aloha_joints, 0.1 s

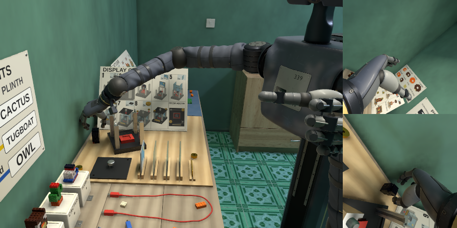R joints 79 53 -94 73 46 -60 43, 655 -477 88, -10 -36 -93, 97 -24 -1, 45, tips 15 17 125, 23 77 125, 6 77 125, -10 40 66, -22 39 59. L joints 25 19 16 140 0 -65 95, 517 363 481, 95 -28 14, -25 -95 -22, 96, tips 15 12 123, 21 -106 124, 4 -106 125, -13 -107 122, -28 -104 102. Torso joints 691. Base. Camera 792 610 608, -37 -84 -40, -92 40 3
[0.439, 0.336, 0.281, 2.438, -0.006, -1.139, 1.659, 1.00, 0.015, 0.012, 0.123, 0.021, -0.106, 0.124, 0.004, -0.106, 0.125, -0.013, -0.107, 0.122, -0.028, -0.104, 0.102, 1.386, 0.931, -1.644, 1.269, 0.795, -1.050, 0.751, 0.47, 0.015, 0.017, 0.125, 0.023, 0.077, 0.125, 0.006, 0.077, 0.125, -0.010, 0.040, 0.066, -0.022, 0.039, 0.059, 0.691, 0.000, 0.000, 0.000]

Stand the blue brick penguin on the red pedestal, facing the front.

[0.437, 0.335, 0.280, 2.438, -0.007, -1.138, 1.659, 1.00, 0.015, 0.012, 0.123, 0.021, -0.106, 0.124, 0.004, -0.106, 0.125, -0.013, -0.107, 0.122, -0.028, -0.104, 0.102, 1.372, 0.930, -1.631, 1.266, 0.786, -1.047, 0.753, 0.47, 0.015, 0.017, 0.125, 0.023, 0.077, 0.125, 0.006, 0.077, 0.125, -0.010, 0.040, 0.066, -0.021, 0.039, 0.059, 0.692, 0.000, 0.000, 0.000]
